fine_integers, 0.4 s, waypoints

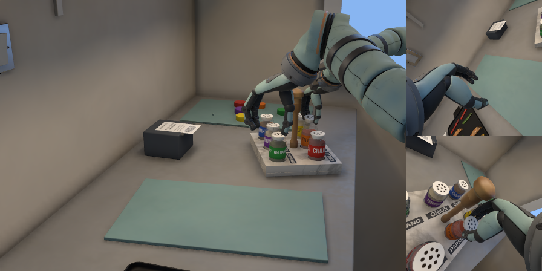R 536 -329 119, 0 -1 -100, 60 -80 1, 31, tips 13 17 105, 20 60 106, 5 61 105. L 583 120 239, 1 -1 -100, -97 26 -1, 47, tips 13 -10 104, 20 -69 105, 6 -69 106. Base. Camera 458 956 530, 27 -90 -35, -96 -29 -1
53607,-32937,11904,29675,9941,-28,3138,1309,1670,10464,2019,6042,10551,489,6094,10511,58301,11993,23927,-19046,24888,-192,4667,1257,-978,10441,2048,-6870,10509,580,-6939,10554,0,0,0

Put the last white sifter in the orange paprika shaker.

53722,-32793,11926,29676,9946,-30,3000,1264,1854,10440,2039,6050,10541,489,6075,10507,58293,12001,23927,-19051,24894,-206,4694,1263,-967,10441,2044,-6841,10510,576,-6979,10555,1,10,5
